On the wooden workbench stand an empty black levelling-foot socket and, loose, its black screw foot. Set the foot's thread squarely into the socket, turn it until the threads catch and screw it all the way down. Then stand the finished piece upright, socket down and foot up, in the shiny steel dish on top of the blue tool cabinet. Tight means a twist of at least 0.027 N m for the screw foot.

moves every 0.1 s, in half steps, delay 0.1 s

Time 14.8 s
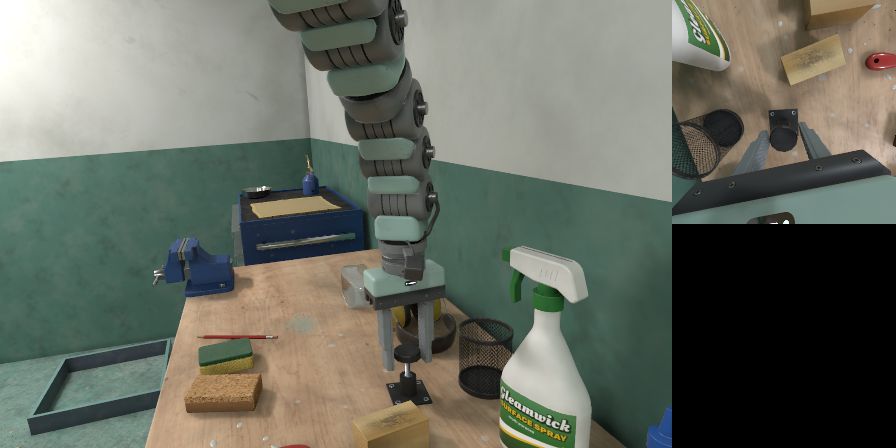C514 R522594401501600500407501464050e506478368

R500498500500388500500
R500498500500388500500
R499500502500386500500
R501500498500386500500
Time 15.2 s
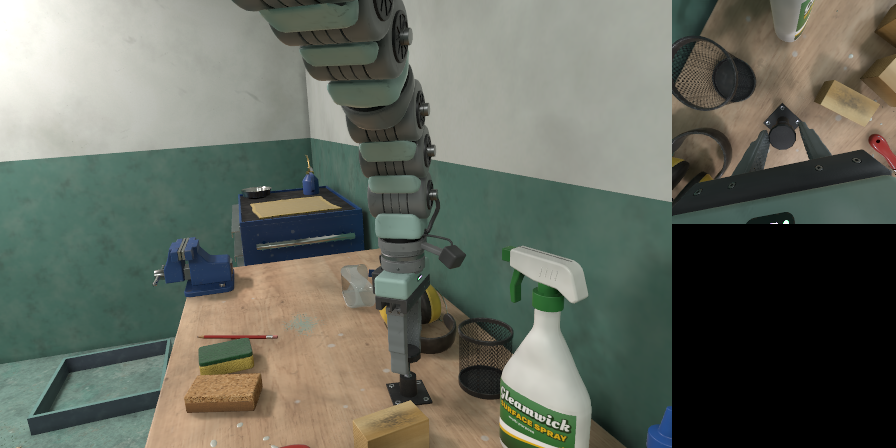C514 R522593401500600500462500407050e507481363

R500500500500386500500
R502500501500386500500
R499500502499386502500
R499500502500386500500
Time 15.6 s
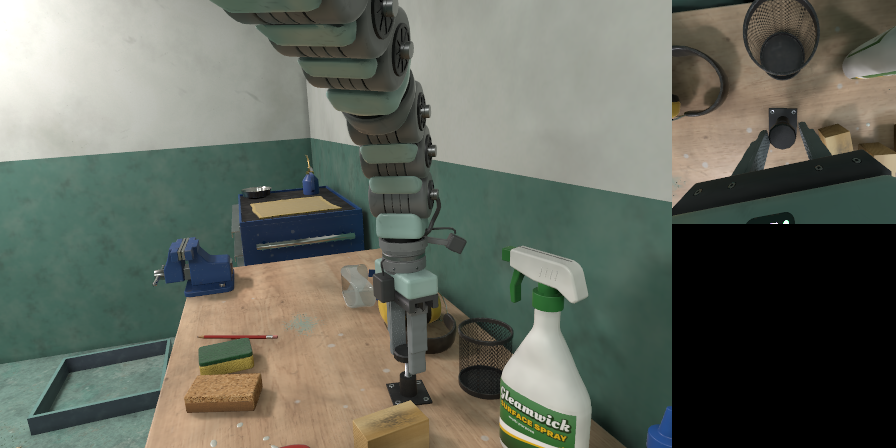C514 R522593401500600500542500409050e506484361

R500502500500386500500
R500502497500386500500
R500500500500386500500
R500500500500388500500
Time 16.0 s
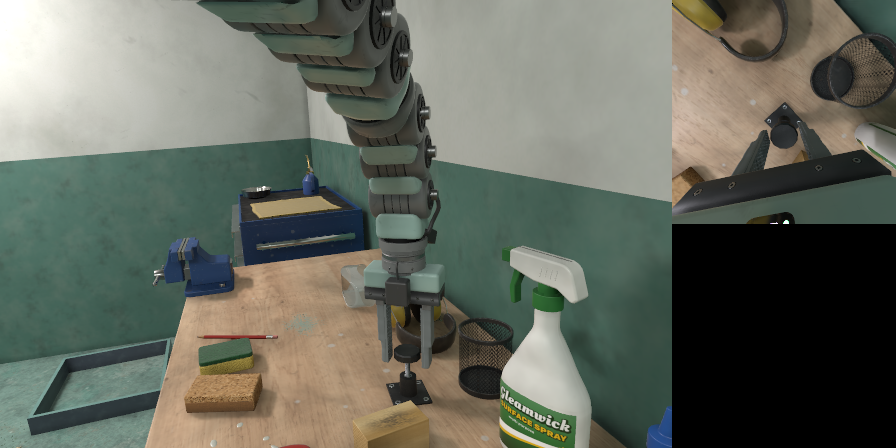C514 R522593401500600500595500470050e506485360

R500500500500388500500
R501500498500386500500
R501500498500386500500
R500500500500386500500
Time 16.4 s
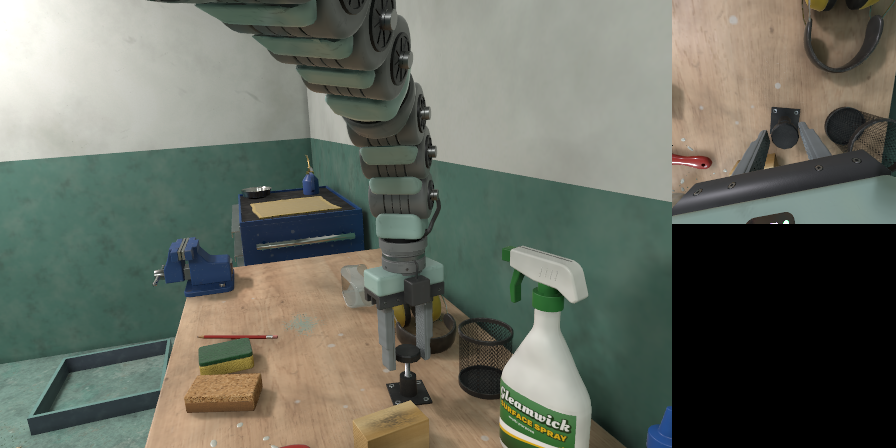C514 R522593401500600500587500549050e506485360

R500500500500386500500
R500500500500386500500
R500500500500386500500
R500500500500386500500
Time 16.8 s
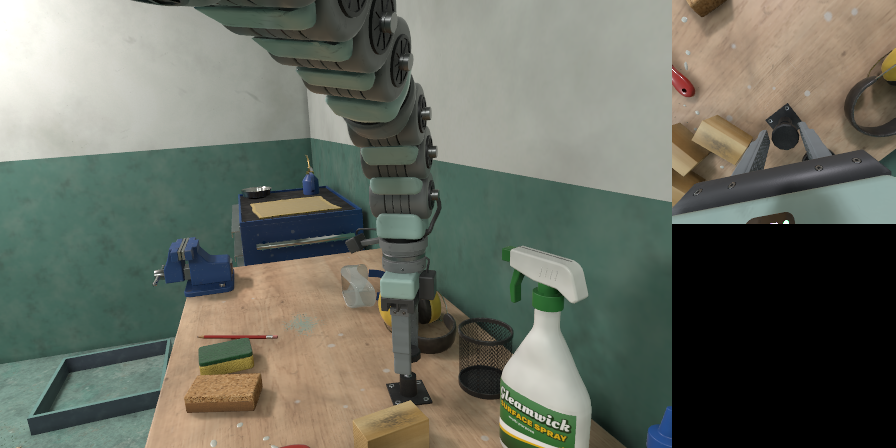C514 R522593401500600500524500597050e506486359

R500500500501386498500
R500500500501386498500
R500500500500394500500
R500500500500432500500
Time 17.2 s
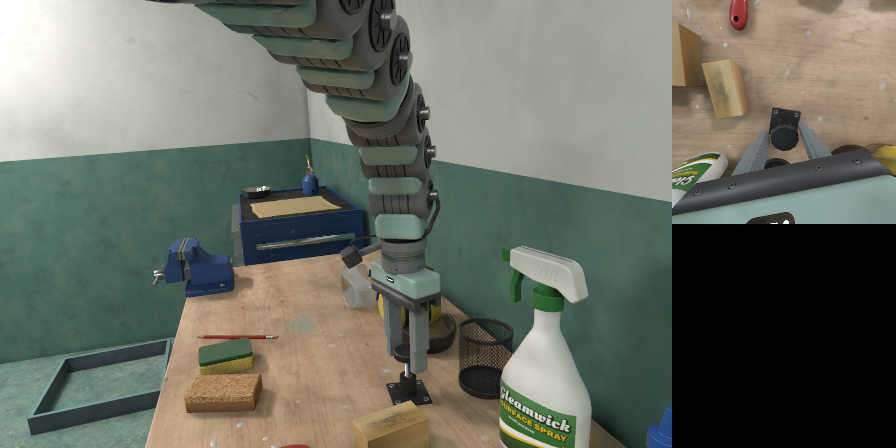C514 R522593401500600500445500583050e506485359

R500500500500474500500
hold
R502500501500500500483
hold
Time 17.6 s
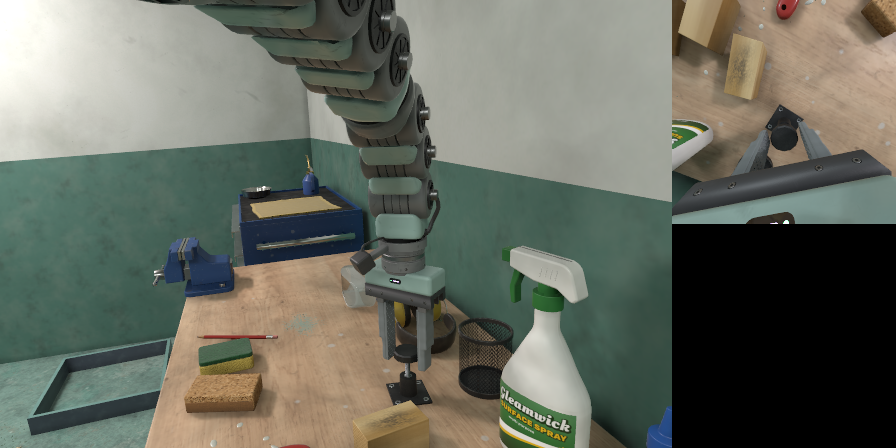C514 R522593401500600500422500563050e506485359

R500500500
hold
hold
hold
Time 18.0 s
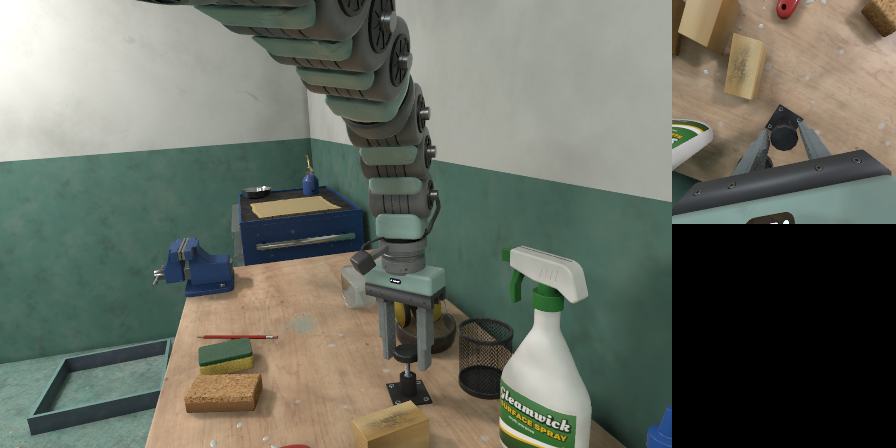C514 R522593401500600500422500563046e506485360

hold
hold
hold
R500500500500500500490
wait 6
R500502500500534500500
R500504500500572500500e504478521
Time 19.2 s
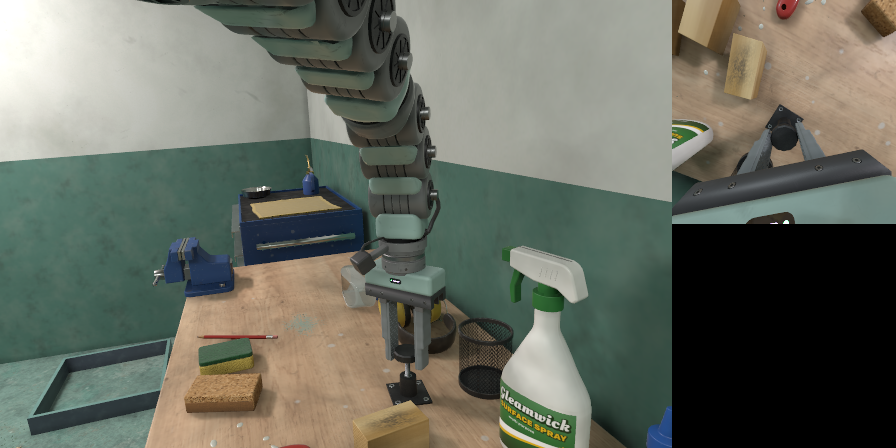C514 R522593401500600500424500565041e506485360

R500504500500598500500
R501506498500610500500
R497506498499616502500
R498506496499616502500e503482522
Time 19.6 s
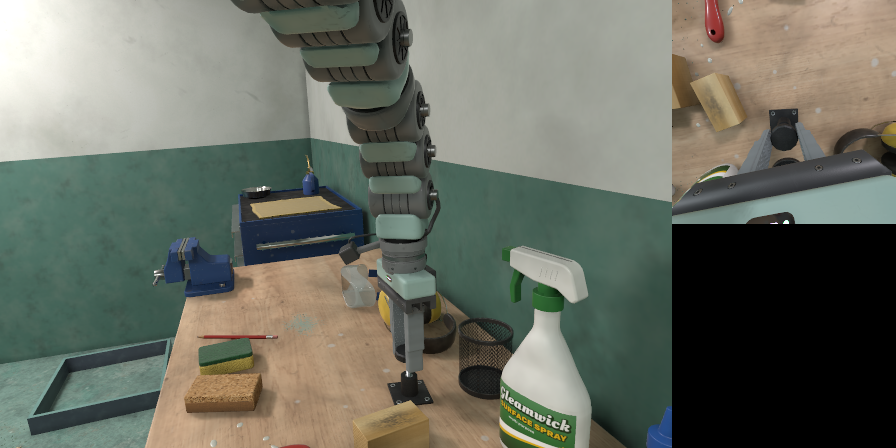C514 R522593401501600500484500599041e507481363

R497506498500616500500
R497506498499616502500
R497506495499616502500
R495506496500616500500e496488518
